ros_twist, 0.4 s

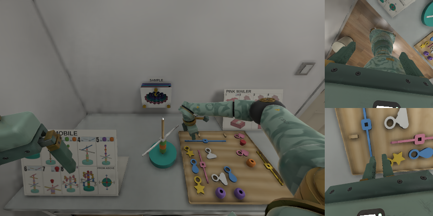R 466 -419 90, -11 -26 -96, -93 37 0, 17. L 325 123 398, 0 0 -100, 0 -100 0, 110. Base. Head -27 34. Camera 136 -41 616, 73 -38 -57, -46 -89 0

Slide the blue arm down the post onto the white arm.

right_twist: {linear: {x: 0.044, y: -0.055, z: -0.027}, angular: {x: 0.05, y: -0.02, z: -0.22}}
right_gripper: {position: 0.017}
left_twist: {linear: {x: 0.000, y: 0.000, z: 0.000}, angular: {x: 0.00, y: 0.00, z: 0.00}}
left_gripper: {position: 0.110}
cmd_vel: {linear: {x: 0.000, y: 0.000}, angular: {z: 0.000}}
head: {pan: 0.00, tilt: 0.00}
